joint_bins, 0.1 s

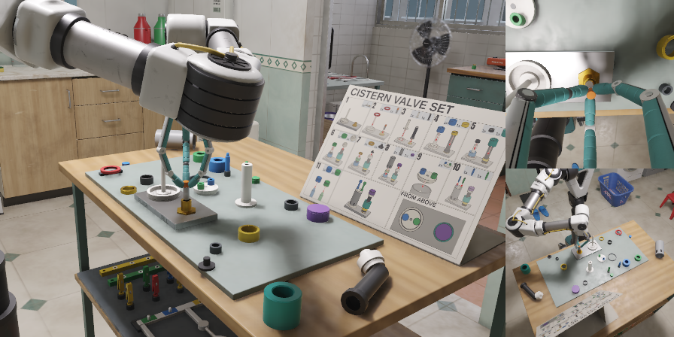R joints 57 62 -56 123 -102 104 3, 370 -241 894, -4 -5 -100, -60 -79 7, 8, tips 0 -9 199, 10 5 199, -9 6 199. Torso joints 345. Base. Camera -203 -1025 1240, 66 68 -31, 72 -69 3

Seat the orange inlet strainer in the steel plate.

127 128 127 128 127 127 128 0 128 128 128 128 128 128 128 128 128 128 128 128 128
